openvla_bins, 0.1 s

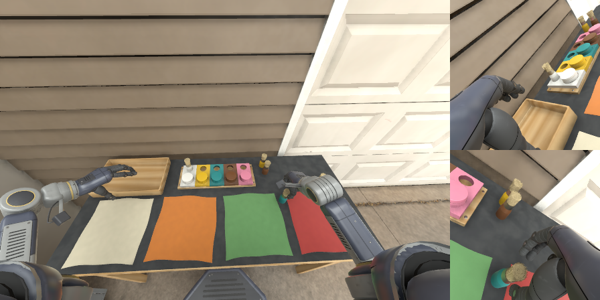R 270 171 642, 0 69 72, 14 -71 69, 46, tips 15 17 125, 23 77 126, 7 77 126, -10 40 66, -21 39 59. L -401 137 591, 26 39 88, -56 81 -20, 96, tips 15 12 123, 21 -106 124, 4 -106 125, -13 -107 122, -28 -104 102. Base. Camera 673, 0 -70 -72

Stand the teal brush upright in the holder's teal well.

128 133 133 128 128 128 121 128 128 128 128 128 128 128 128 128 128 128 128 128 128 128 128 128 128 128 128 128 255 128 128 128 128 128 128 128 128 128 128 128 128 128 128 128 128 128 128
